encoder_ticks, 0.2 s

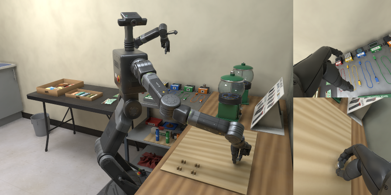R joints 6 69 -3 46 109 -68 -82, 337 -673 38, 0 -1 -100, 87 49 0, 22, tips 15 26 125, 23 63 125, 7 63 125, -10 43 56, -22 42 51. L joints 108 68 -79 106 64 -115 82, 427 428 404, 0 0 -100, -54 -84 0, 96, tips 15 12 123, 24 -104 125, 6 -106 125, -10 -40 66, -21 -39 60. Torso joints 389. Base. Camera -372 -1480 718, 28 90 -33, 95 -31 -2
2121,2831,2012,2566,3294,1269,1118,22,15,26,125,23,63,125,7,63,125,-10,43,56,-22,42,51,3279,2821,1152,3258,2781,738,2979,96,15,12,123,24,-104,125,6,-106,125,-10,-40,66,-21,-39,60,389,0,0,2048

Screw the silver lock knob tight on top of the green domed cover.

2094,2871,2026,2607,3314,1271,1171,7,18,44,120,22,55,123,6,53,121,-10,44,55,-21,42,51,3279,2822,1152,3258,2781,739,2979,96,15,12,123,24,-106,124,6,-106,125,-10,-41,65,-21,-39,60,389,0,0,2048
